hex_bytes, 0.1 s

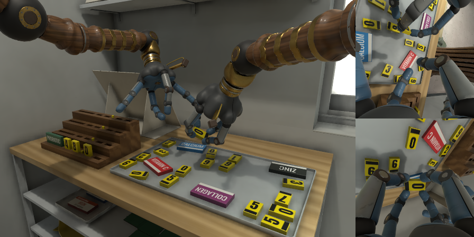R 69 260 732, -34 81 48, -36 -58 73, 41, tips 0 -30 178, 30 -1 178, -2 31 179, -32 1 178. L -47 208 778, 22 78 -59, 46 -61 -65, 20, tips 0 20 178, 146 0 158, 0 -20 179, -144 0 159. Base. Camera 377, -1 28 96, 100 2 0

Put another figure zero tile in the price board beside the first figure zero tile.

8AB84983575983D9A5DE6800800800800800800800800800800800800800800800800800800E5F800800800800800800800800800800800800800800800
